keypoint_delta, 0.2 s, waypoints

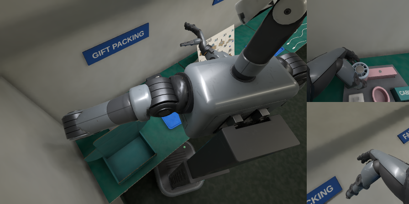R 189 596 781, -96 7 28, 22 -42 88, 96, tips 17 -13 122, 29 106 123, 6 107 125, -18 107 121. L -283 998 486, 40 82 40, 73 -3 -68, 66, tips 17 -6 124, 27 -88 125, 6 -88 125, -13 -40 66. Base. Camera 1838, 2 87 50, 100 -2 0

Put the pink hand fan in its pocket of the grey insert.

R500500500 L501473501t500500500i500499500m500499500r500500500
